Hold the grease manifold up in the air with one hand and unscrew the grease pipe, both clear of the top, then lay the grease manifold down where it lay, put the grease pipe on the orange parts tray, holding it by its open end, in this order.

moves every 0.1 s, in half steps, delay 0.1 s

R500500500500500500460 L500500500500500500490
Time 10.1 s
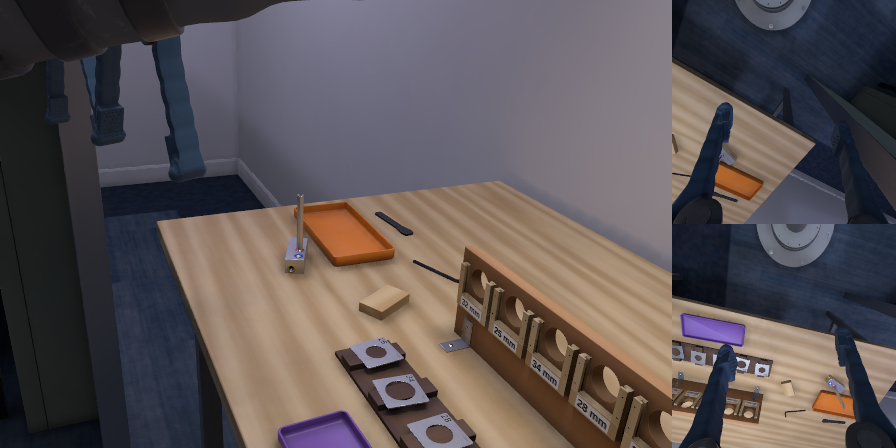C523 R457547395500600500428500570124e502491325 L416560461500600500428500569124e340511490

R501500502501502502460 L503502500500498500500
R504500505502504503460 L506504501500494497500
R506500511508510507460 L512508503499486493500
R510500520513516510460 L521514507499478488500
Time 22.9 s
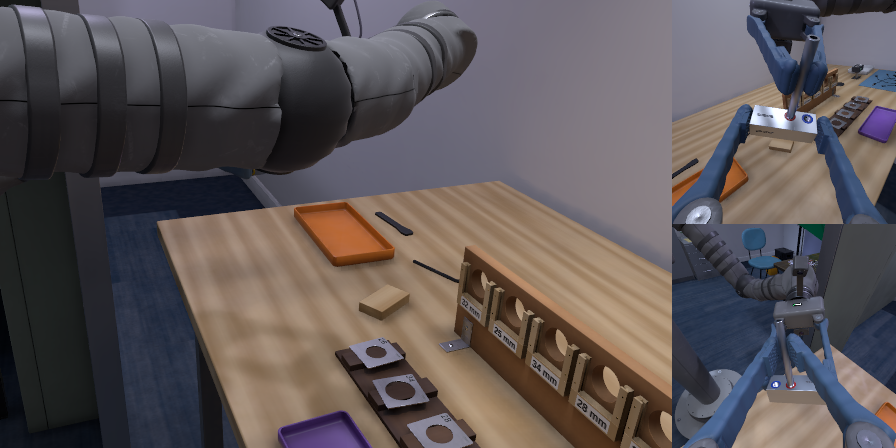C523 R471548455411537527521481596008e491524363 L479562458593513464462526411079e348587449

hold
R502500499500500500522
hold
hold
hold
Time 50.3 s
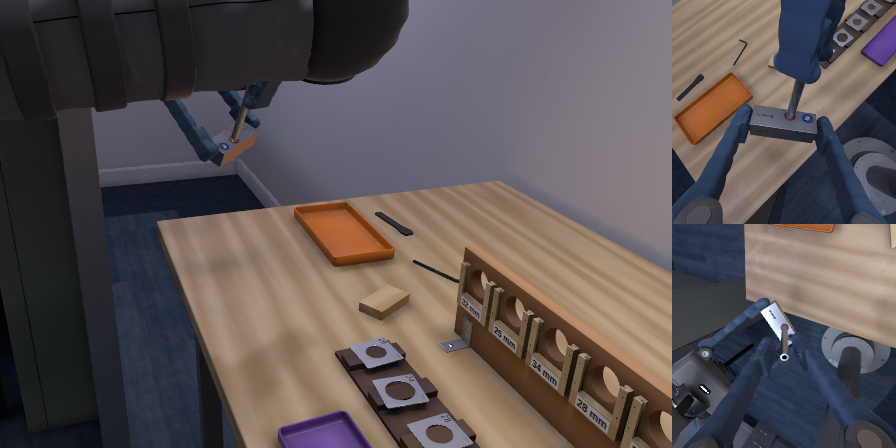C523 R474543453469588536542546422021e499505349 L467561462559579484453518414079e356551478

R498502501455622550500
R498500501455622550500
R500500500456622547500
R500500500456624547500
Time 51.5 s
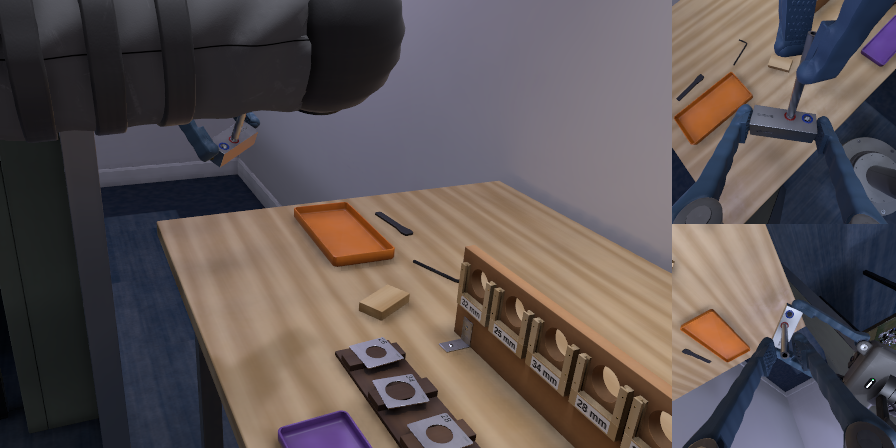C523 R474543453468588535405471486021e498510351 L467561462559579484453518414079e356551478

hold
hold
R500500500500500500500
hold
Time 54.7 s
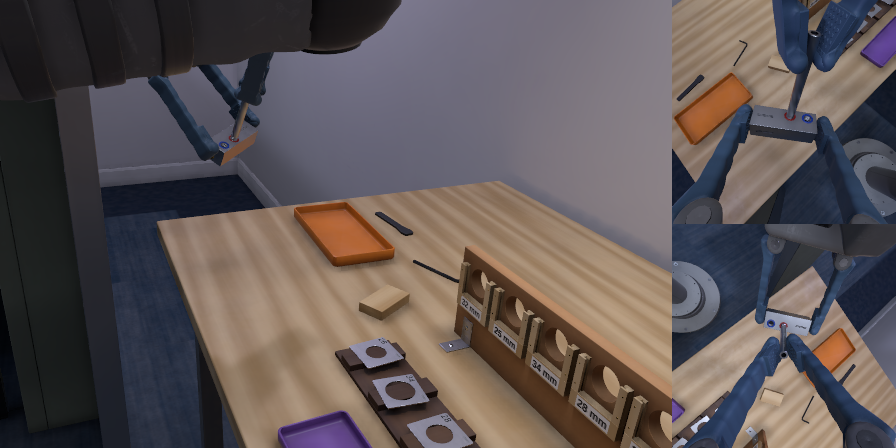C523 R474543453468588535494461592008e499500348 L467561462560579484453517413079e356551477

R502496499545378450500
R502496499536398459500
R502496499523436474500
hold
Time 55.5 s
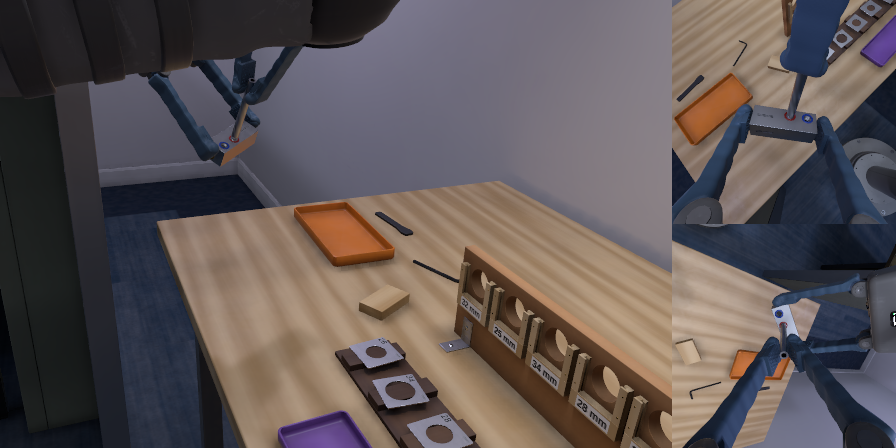C523 R474543453468588535426454549008e499499348 L467561461559579484453518414079e356551477

hold
hold
hold
R500500500497508502500
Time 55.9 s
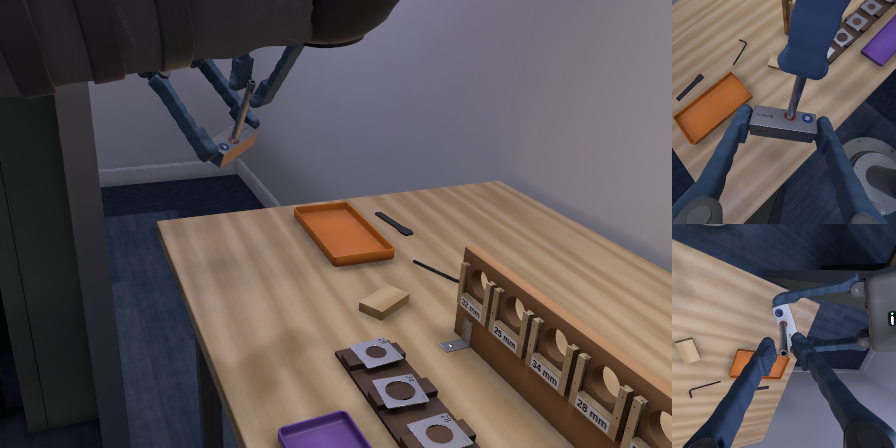C523 R475542453468588536426454549021e499499348 L467561461559579484453518414079e356551477

R500502500485540517500
R500502500471578531500
R500502500462606542500
R500500500457618546500
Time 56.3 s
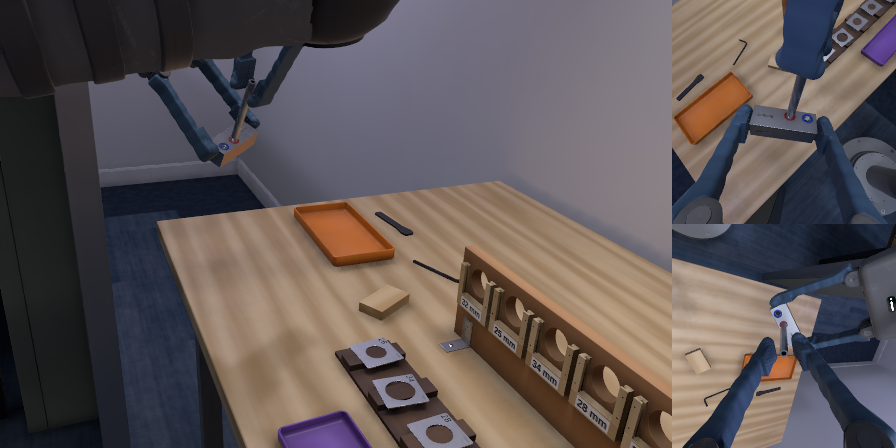C523 R475543453468588535447453571021e498500348 L467561462559579484453518413079e356551478

R500500500457620549500
R500500500457622549500
R498500501457622549500
R497500500457622549500
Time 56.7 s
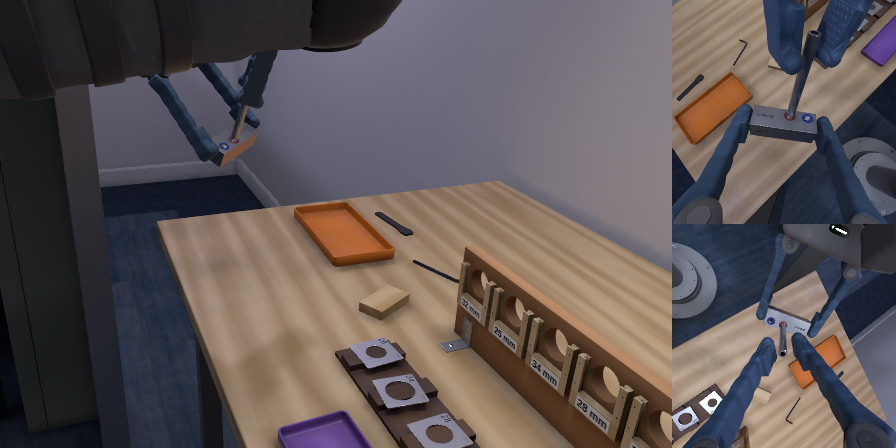C523 R475543453468588535518469593021e499500348 L467561462559579484453518413079e356551478

R499500498457622549500
R500502500456624547500
R500502500456624547500
R498500501457624549500e501514504
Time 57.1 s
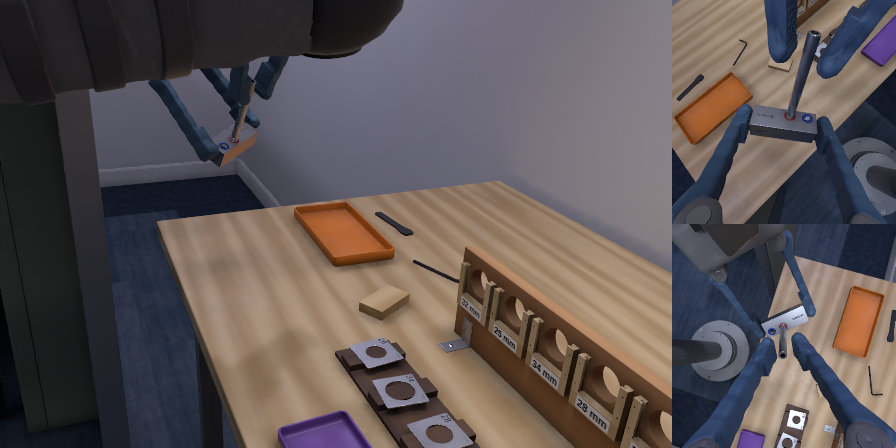C523 R475543453469588535579504561021e499501348 L467561462559579484453518414079e356551478

R500500500457622549500
R500500500457622549500
R500500500455622550500
R500502500455624550500
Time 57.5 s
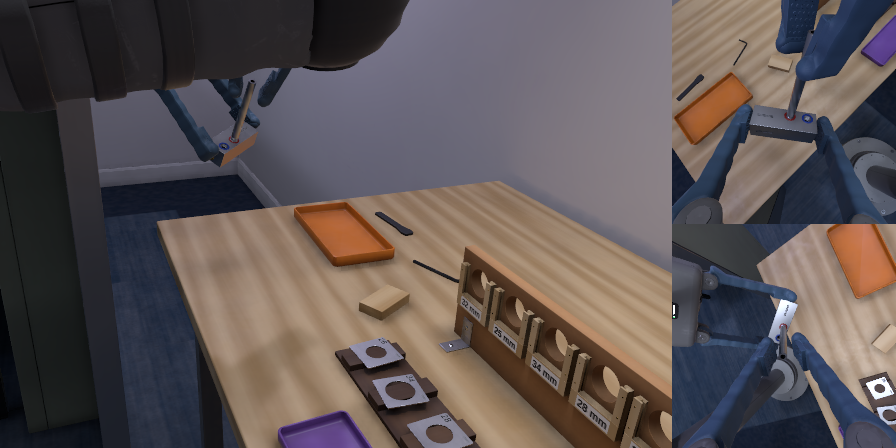C523 R474543453468588535593536492021e499503349 L467561462559579484453518414079e356551478

R500502500457624549500
R500500500456622547500
R500500500456622547500
R500500500457622549500
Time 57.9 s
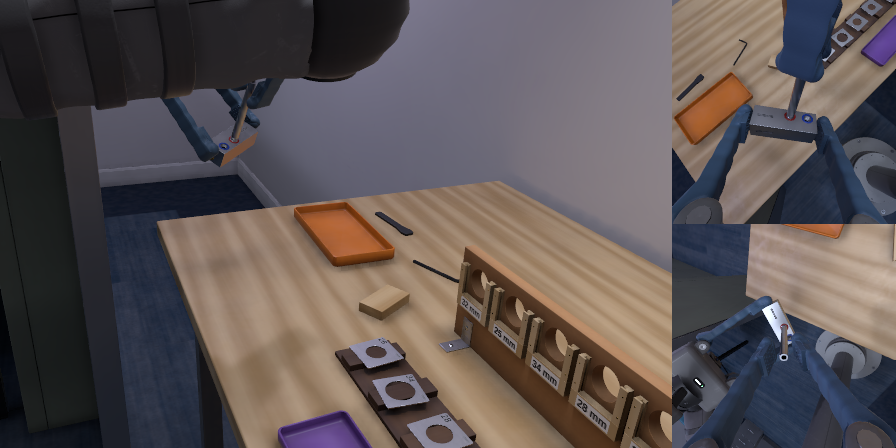C523 R474543453468588535550547428021e499505349 L467561462559579484453518414079e356551478

R500502500457624549500
R500500500457624549500
R498500501455622550500
R498500501455622550500
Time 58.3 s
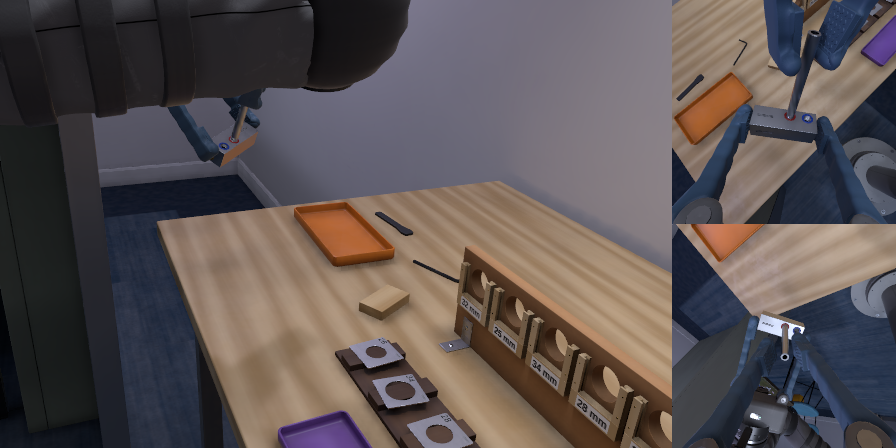C523 R474543453469588536477529407021e499507349 L467561462559579484453518414079e356551478

R500500500455622550500
R500500500456622547500
R500502500456622547500
R498502501457616546500
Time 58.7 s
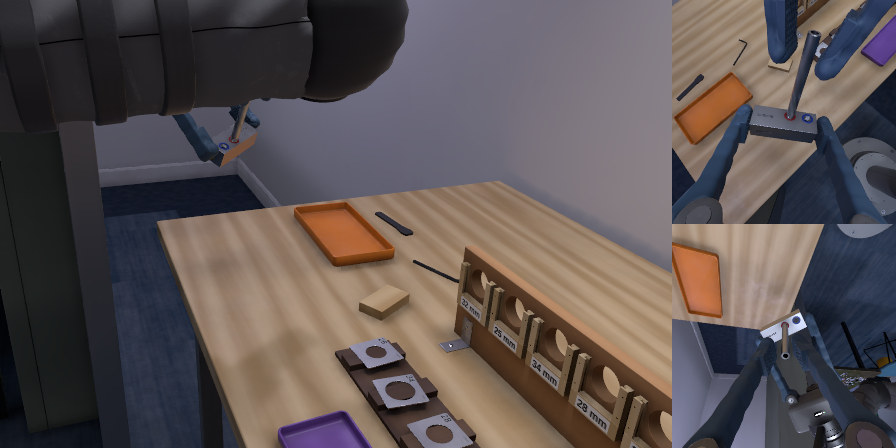C523 R475543453469588535418494442021e499508350 L467561462559579484453518414079e356551478

R497500500470584533500
R500500500484546518500
hold
R500500500500506503479
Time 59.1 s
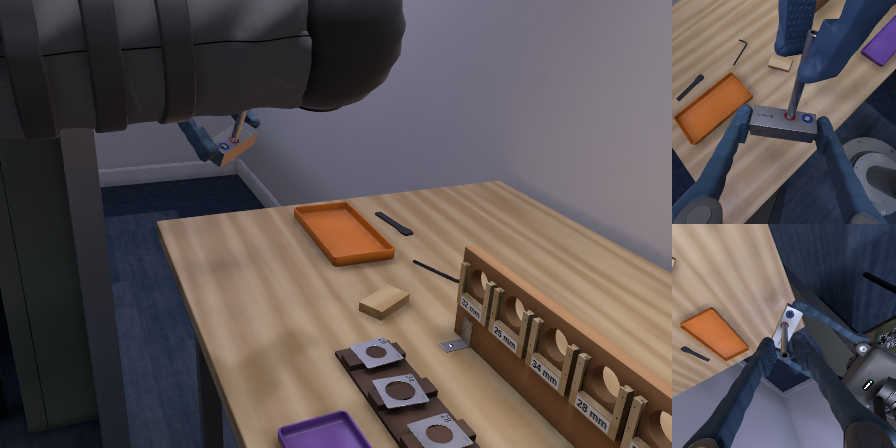C523 R474543453469588535405472486021e498510350 L467561462559579484453518414079e356551478

hold
R500500500500500500500
hold
hold
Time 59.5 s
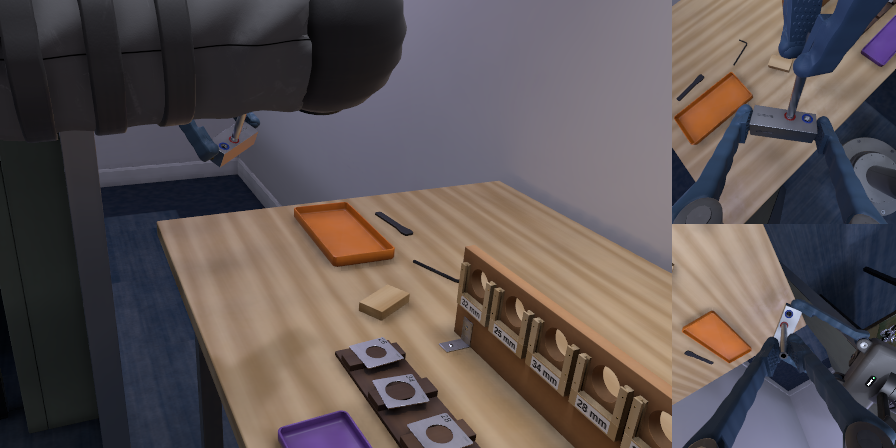C523 R474543453469588535405471487008e499510350 L467561462559579484453518413079e356551478

hold
R500500500503494498500
R500500500513462485500
R500500500527424469500
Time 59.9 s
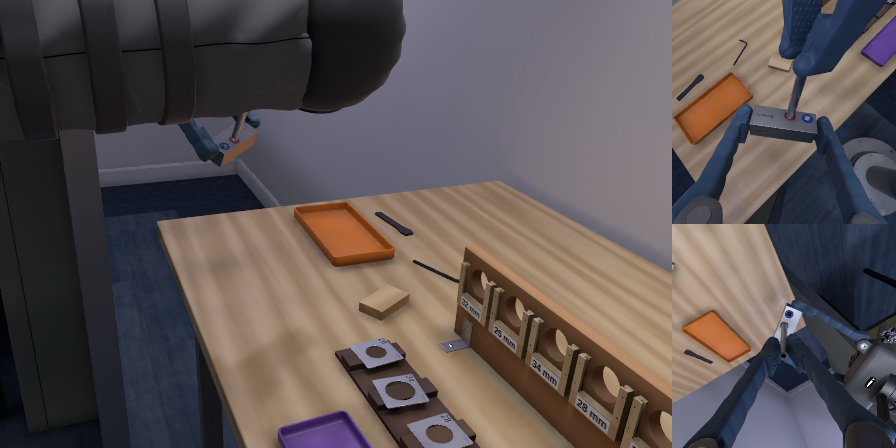C523 R474543453469588535405474481008e499510350 L467561462559579484453517413079e356551477

R500498500536394459500
R502498499541382452500
R502498499543378451500
R502498499543378451500
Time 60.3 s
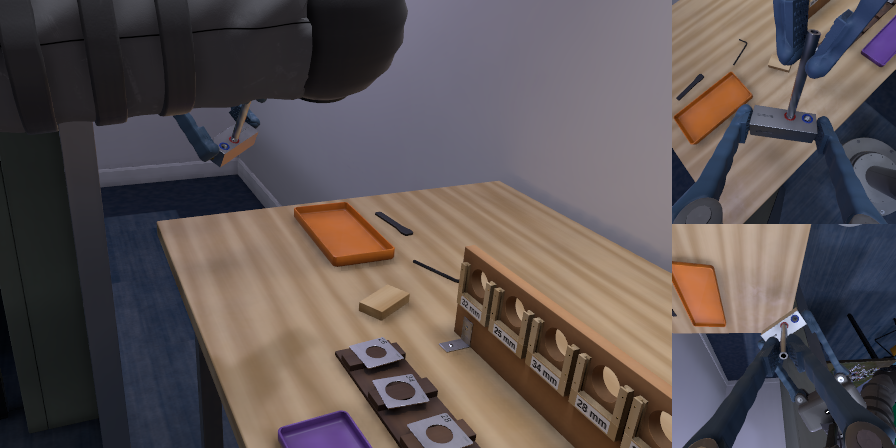C523 R474543453468588535433506426007e499507350 L467561462559579484453517413079e356551477

R502498499543378451500
R503498500543378451500
R502498499545378450500
R503498500546378451500
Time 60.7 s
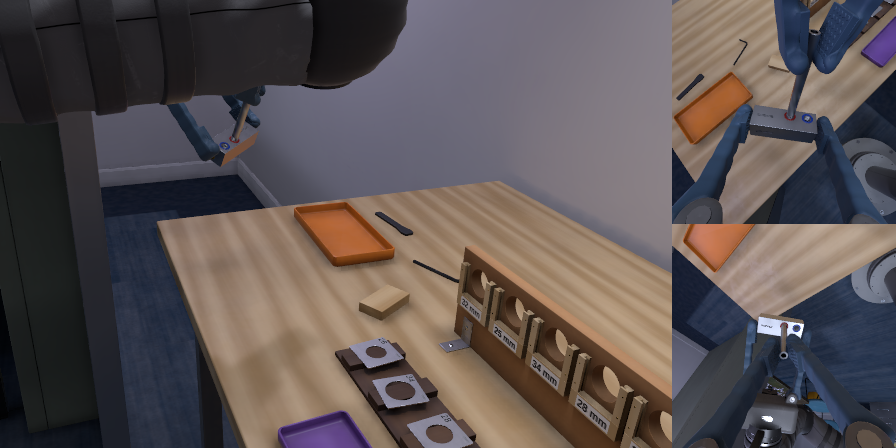C523 R474543453468588535502537407007e499505349 L467561462559579484454517413079e356551477

R503498500546378451500
R503498500543378451500
R503498500545378450500
R503498500545378450500
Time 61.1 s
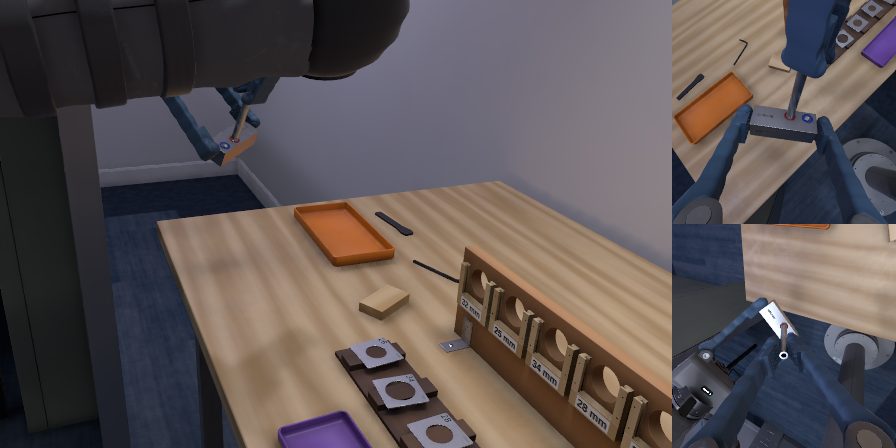C523 R474543453468588535569547444007e499504349 L467561462559579484454517413079e356551477

R503498500545376450500
R503498500545376450500
R500496500543378451500
R500496500543378451500
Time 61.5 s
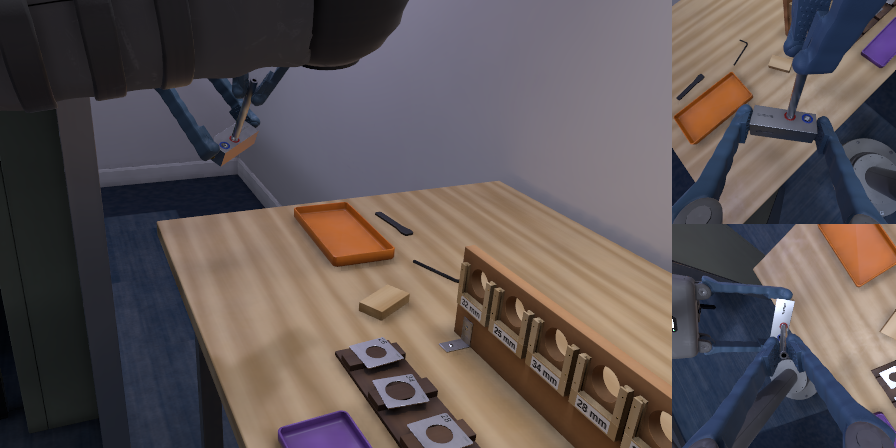C523 R474543453468588535595528516007e499502348 L467561462560579484454517413079e356551477

R500496500543378451500
R501496502545376450500
R503496500546376451500
R503496500544378453500
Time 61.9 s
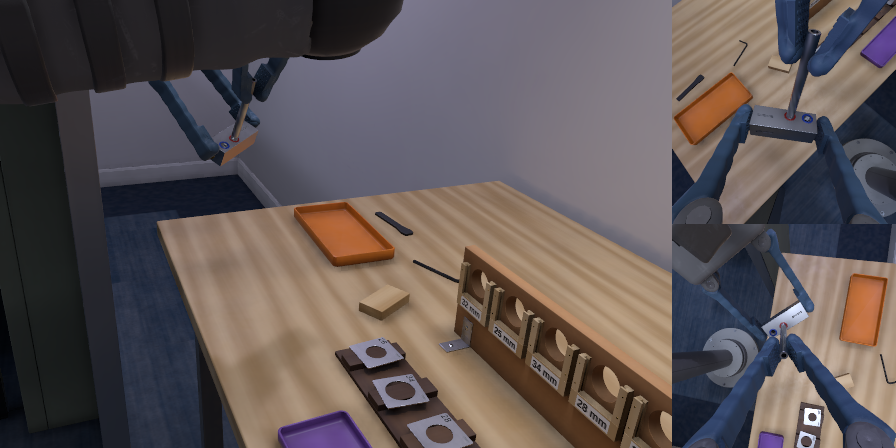C523 R474543453468588535563492577007e499501348 L467561462560579483453517413079e356551477

R502496499544378453500
R502496499545378450500
R502496499545378450500
R502496499545378450500
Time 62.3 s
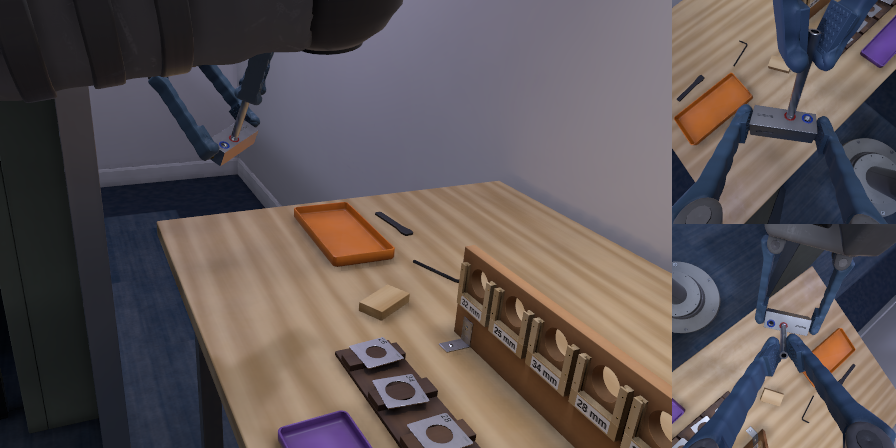C523 R475543453468588535494461592008e499500348 L467560461560579484453517413079e356551477

R502496499543378451500
R500498500540384454500
R500500500530416467500
R498502501516452482500
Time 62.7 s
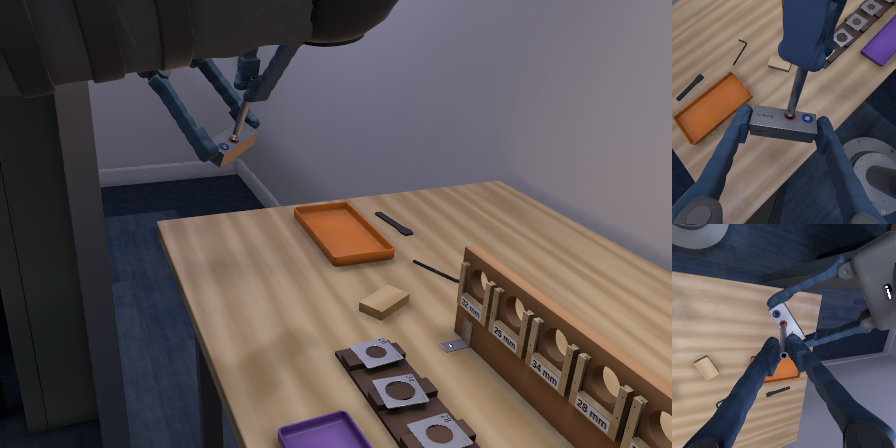C523 R475542453469588535432453557008e499499348 L467561462559579484453518414079e356551477

hold
hold
hold
hold
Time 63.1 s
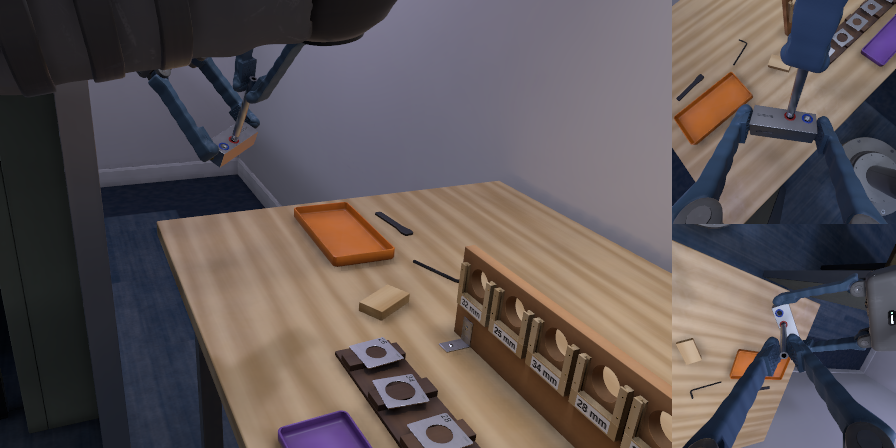C523 R475542453468588535427454550008e498499348 L467561462559579484453518413079e356551478

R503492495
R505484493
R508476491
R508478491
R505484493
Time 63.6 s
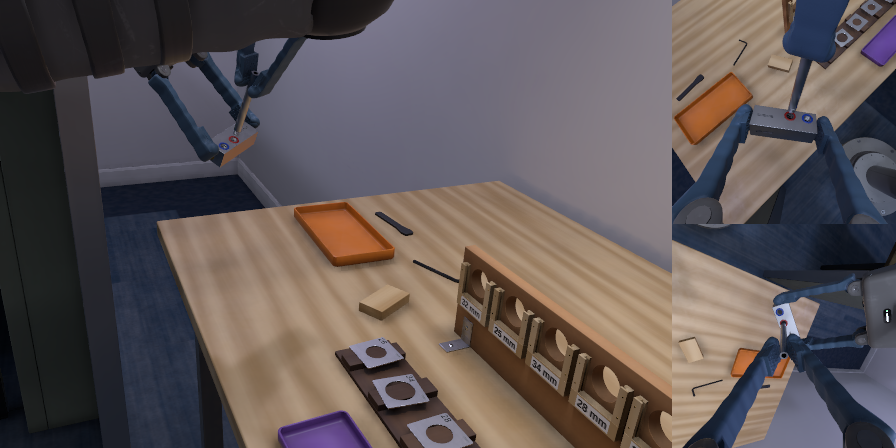C523 R476540452468588535427454550008e499498347 L467561462559579484453518413079e356551478

hold
R502496499
hold
hold
R500498500 L500504503
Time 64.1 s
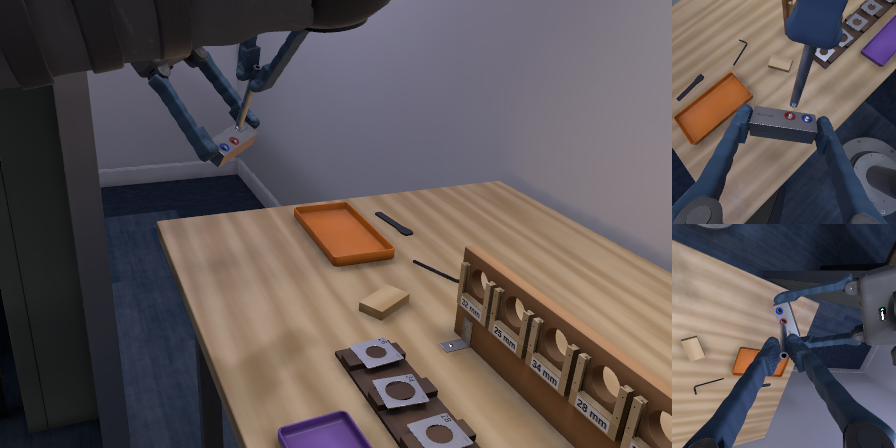C523 R476538451468588535427454550008e499497346 L467561462559579484453518413079e356551478

L501514507499498498500
R502496499 L505530513498492494500
L514548522494488489500
R503498500500504500500 L528568529491480482500
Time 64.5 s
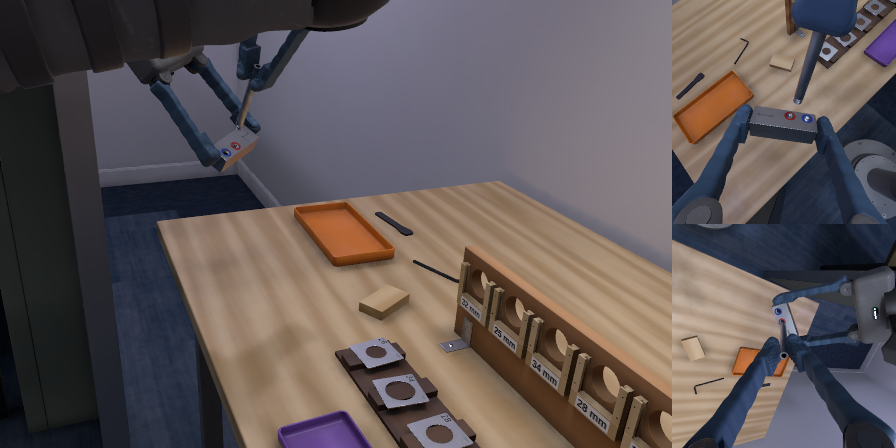C523 R476538451468588535427454550008e499497346 L468565463562577485456518412079e354554476

R504500502498510501500 L538582536487476477500
R508504507498518504500 L548592541485472474500e483602432
R509510511496528508500 L552596543484470470500
R512516516496536511500 L555600544481470469500
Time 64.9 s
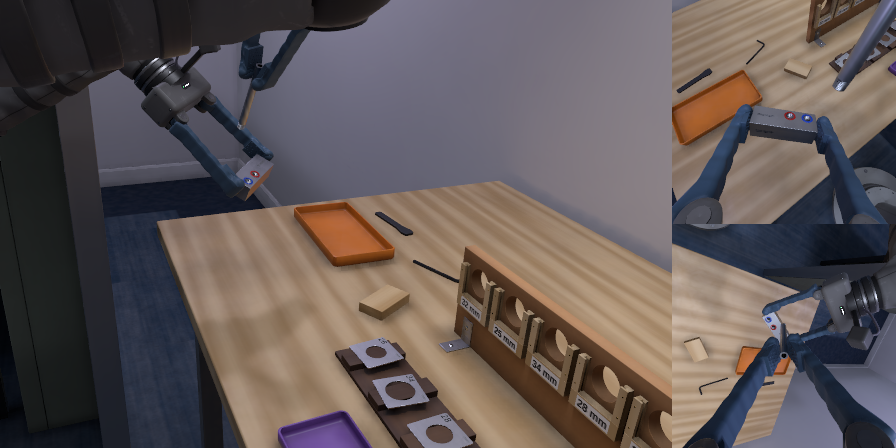C523 R477539452470588537432453556008e499497346 L475579470573567488471514405079e352569467

R515520519495542514500 L555600544481470469500
R516520520497546515500 L553598542480472468500
R516522520497546515500 L551594539481472469500
R514522522498546517500 L543588535483476472500
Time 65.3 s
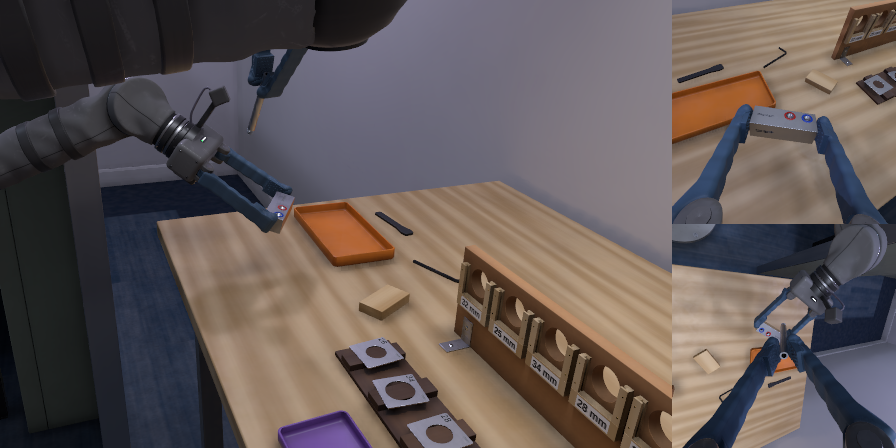C523 R480542455472587542453450572008e499500346 L484595477585552493488506401079e353582453

R514522522498546517500 L534578527486482478500
R514524522496548518500 L522566518492488486500
R514522522496546518500 L513554510495492491500e514516466
R514522522499546518500 L507542505e510510477
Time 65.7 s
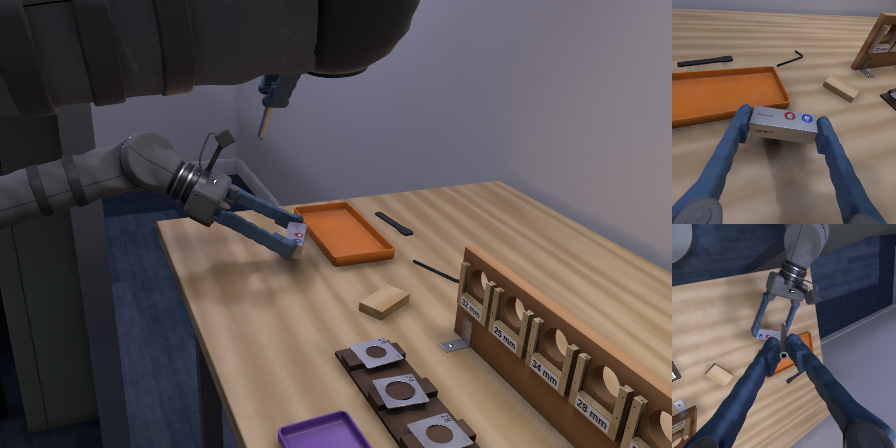C523 R482546459476585547479448583008e500504346 L489607481590543497496501400079e355587445

R514522522499546518500 L503534500499498498500e508508484
R515520519499542518500 L500526500
R514518517500538516500 L500518500500500500523
R510514513500528513500
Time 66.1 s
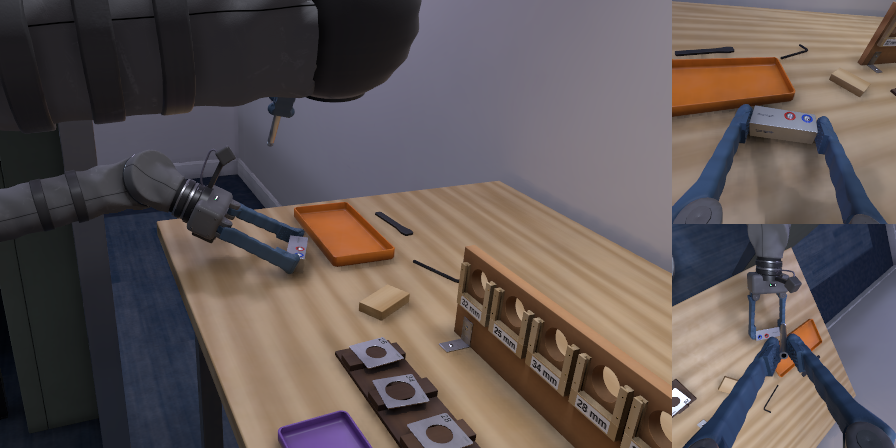C523 R485549462479583552505448585008e500508346 L489612481591542498497501400079e356588443

R507510509502520509500
hold
hold
hold
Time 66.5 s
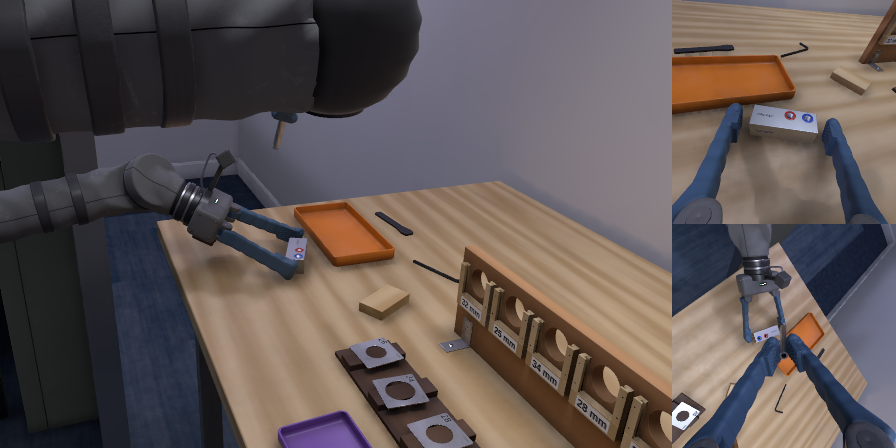C523 R486551463480582554514448584008e500509346 L489613481591542498497501400102e356588443

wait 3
R501504504498504501500 L496498501
R505508509498508504500 L488494501
R511518517499516508500 L476484501
R520528525500524513500 L466470502
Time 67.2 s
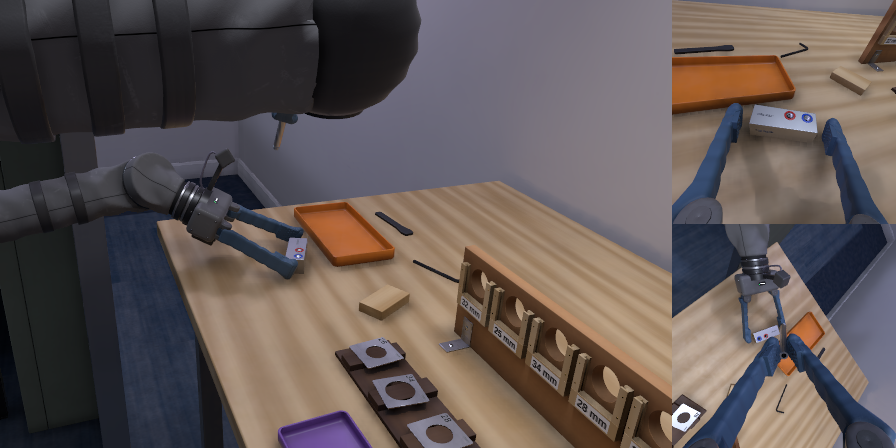C523 R486551464481582554517449584008e500510347 L488612481591542498497501400102e355588443

R526536533501534517500 L457450501500502503500
R528542539502540519500 L452432500501504507500
R529546543502542522500 L453414501501506514500
R530548545503542523500 L456402502500510520500e480458569
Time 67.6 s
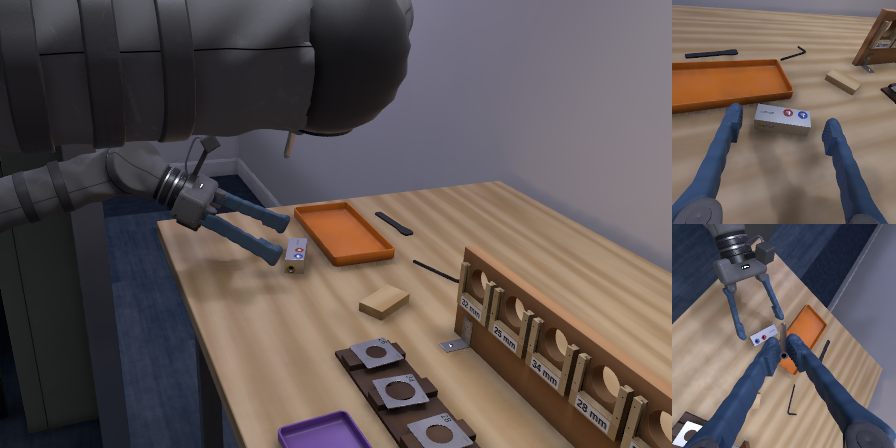C523 R490557470483580557538451579008e499515350 L481604481590544497496501400102e348587448

R532550544504542525500 L462404504501512524500
R532550544504544525500 L468416502501512524500
R532548544504544525500 L477436500500510520500
R530548545504542525500 L484456500501506514500
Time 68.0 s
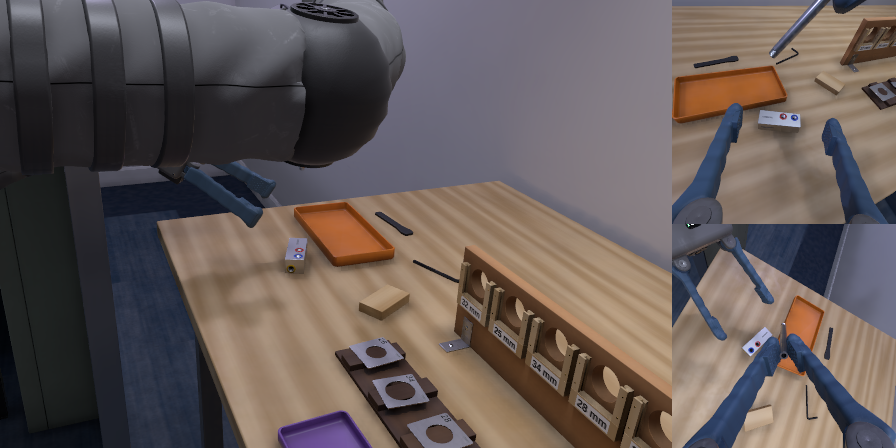C523 R495566477486577562562458566008e496522354 L475589481583555493491501400102e347579460

R532548544504542525500 L491476502
R532548544505542526500
R532548544505542526500
R533548545505540526500
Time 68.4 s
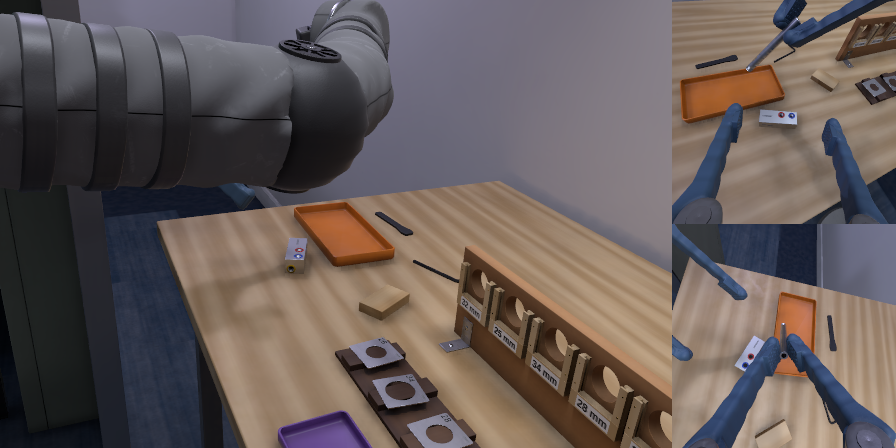C523 R500573484490574566582468548008e493528359 L473585481580559492489501401102e347576463

R533550545507540528500
R532548544507540528500
R532548544508540529500
R532546544507538528500
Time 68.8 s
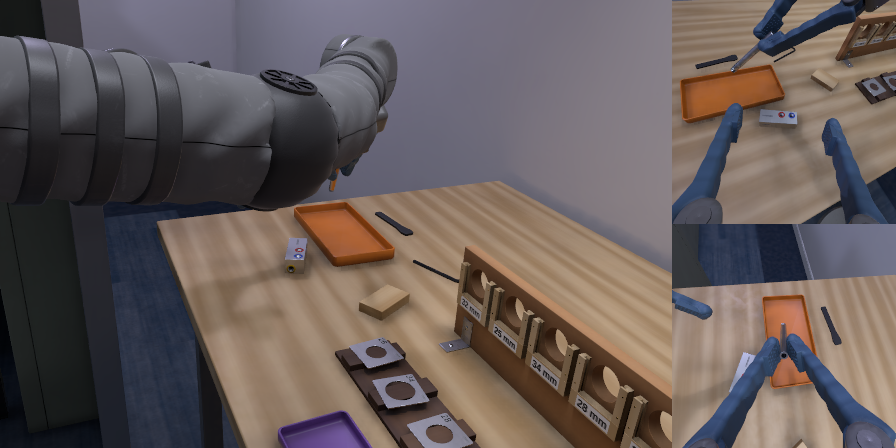C523 R506582492494571570594481527008e487534366 L473585481580559492489501401102e347576463

R529544541508536527500
R526538536506532523500
R519530528506524518500
R513520520504516512500
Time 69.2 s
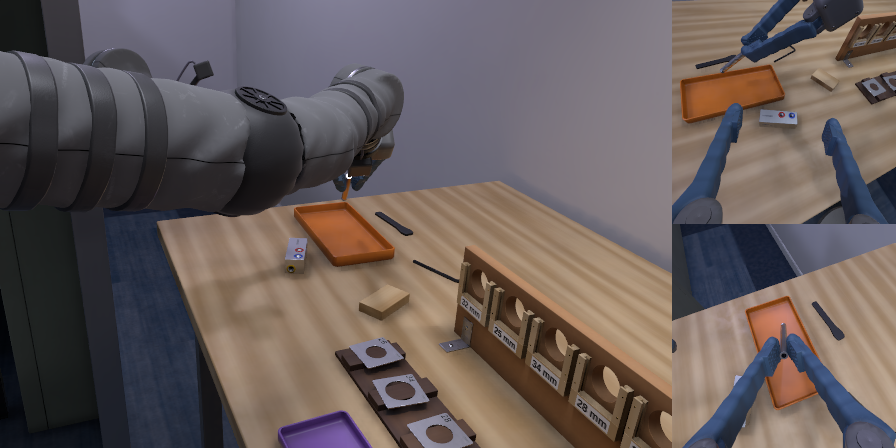C523 R510589498497567574600496508008e480537374 L473585481580559492489501401102e347576463

R507514509502510506500
R504506505
hold
hold
